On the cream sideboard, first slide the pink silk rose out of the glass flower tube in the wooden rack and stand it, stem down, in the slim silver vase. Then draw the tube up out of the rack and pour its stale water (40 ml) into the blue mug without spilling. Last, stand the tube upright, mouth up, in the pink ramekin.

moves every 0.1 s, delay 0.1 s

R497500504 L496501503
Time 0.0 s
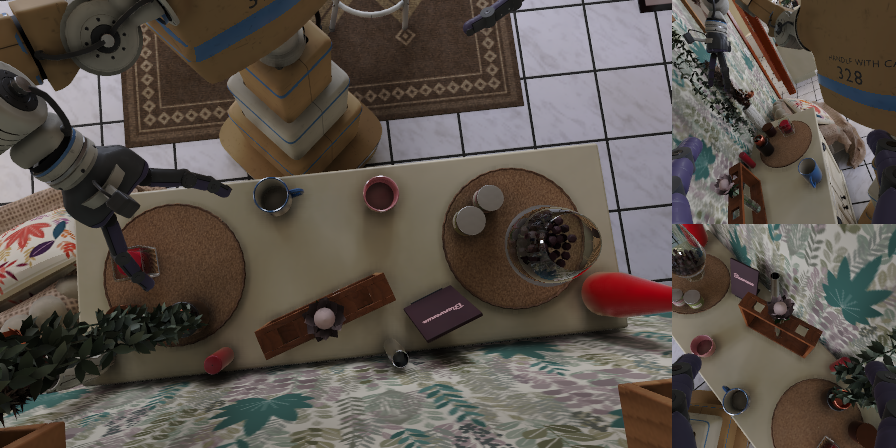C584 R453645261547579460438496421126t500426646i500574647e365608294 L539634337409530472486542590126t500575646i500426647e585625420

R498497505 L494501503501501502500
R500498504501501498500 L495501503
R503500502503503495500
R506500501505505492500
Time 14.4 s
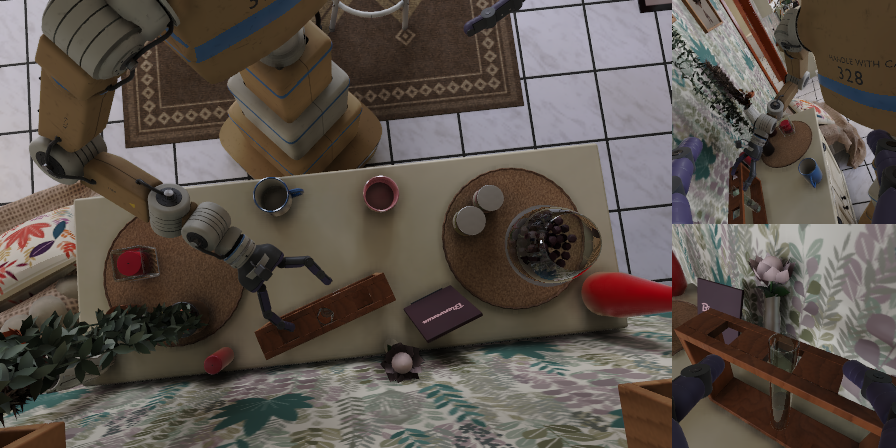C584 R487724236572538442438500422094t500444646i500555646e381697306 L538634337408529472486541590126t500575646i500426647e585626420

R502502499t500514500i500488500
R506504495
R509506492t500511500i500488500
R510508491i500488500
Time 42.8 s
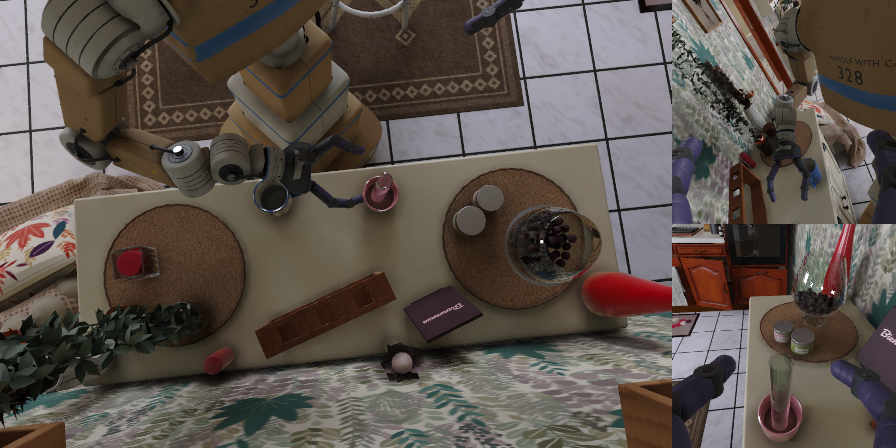C584 R510715295592538497496501400075t500453646i500545647e389704314 L538634337408529472486541590126t500575646i500426647e585625420

hold
hold
hold
hold
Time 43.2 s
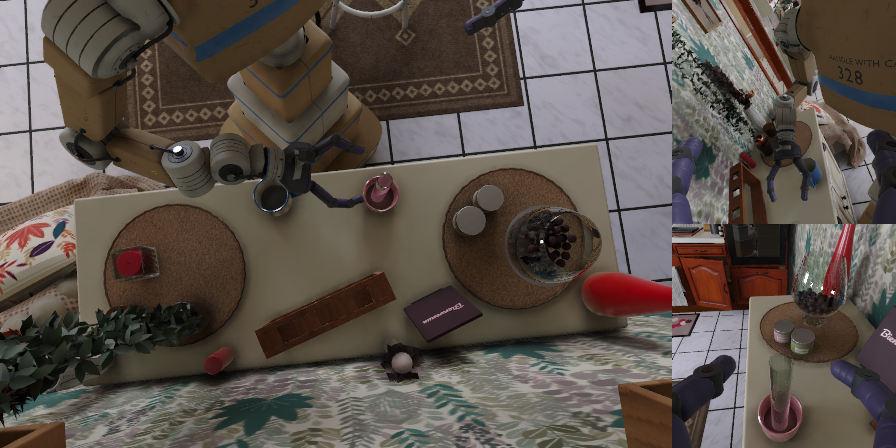C584 R510715295592538497496501400075t500453646i500545647e389704314 L538634337408529472486541590126t500575646i500426647e585625420

hold
hold
hold
hold
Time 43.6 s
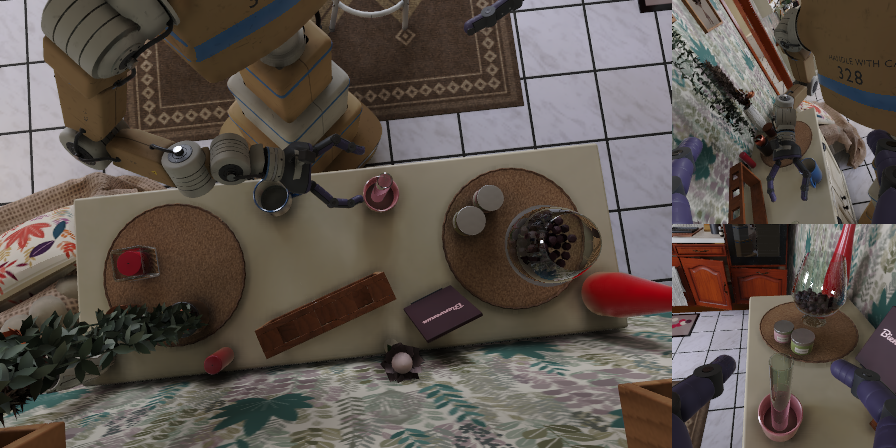C584 R510715295592538497496501400075t500453646i500545647e389704314 L538634337408529472486541590126t500575646i500426647e585625420

done
